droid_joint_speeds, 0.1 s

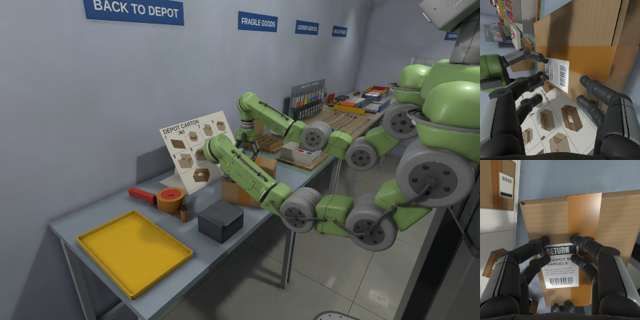R joints 8 33 56 23 59 -147 -133, 635 -277 123, 0 0 -100, -100 -8 0, 30, tips 18 -23 146, 18 23 147, -18 26 148, -18 -24 147. L joints -14 25 38 51 84 -109 -23, 620 -135 154, 9 -80 -59, -7 59 -81, 60, tips 19 38 147, 18 -38 147, -18 -38 146, -18 38 147. Torso joints 616. Base. Camera 257 750 614, 33 -85 -41, -93 -38 3

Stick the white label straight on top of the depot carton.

[-0.16, -0.01, 0.11, -0.10, 0.05, -0.06, 0.09, 0.76, 0.000, 0.000, 0.000, 0.000, 0.000, 0.000, 0.000, -0.020, -0.006, 0.000, 0.011, -0.006, 0.25, -0.44, 0.48, 0.30, 0.41, -0.50, 0.42, 0.37, 0.000, 0.000, 0.000, 0.000, 0.000, 0.000, 0.000, 0.000, 0.000, 0.000, 0.000, 0.000, 0.001, 0.000, 0.000, 0.00]
